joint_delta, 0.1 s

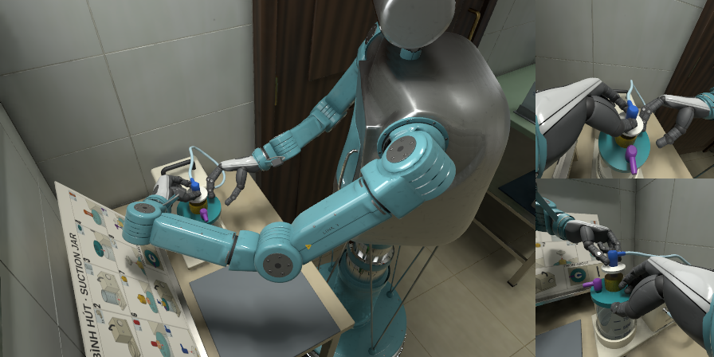R joints 27 15 -61 110 -19 -55 97, 455 77 942, 31 68 -67, 95 -19 25, 30, tips 15 24 125, 21 70 125, 4 69 125. L joints 49 15 -12 61 82 -93 -16, 514 111 994, -54 -57 -62, -69 72 -6, 5, tips 18 -33 124, 19 -61 126, 7 -45 63. Torso joints 354. Base. Camera 253 738 1687, 8 -71 -70, -99 -12 1

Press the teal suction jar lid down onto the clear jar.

R493497500482488517507499t500501500m500500500 L501500501500501500499495t501477491i501526489m500500500 B500500500
